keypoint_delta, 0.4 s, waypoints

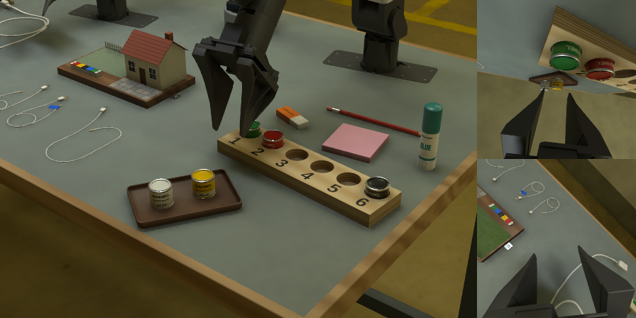R -406 458 1305, -22 70 -67, -88 -44 -17, 75. L -22 504 905, -38 66 -65, 86 -2 -52, 42. Camera 1367, -1 53 85, 100 2 0

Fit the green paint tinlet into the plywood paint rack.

L551507544458500513475499535
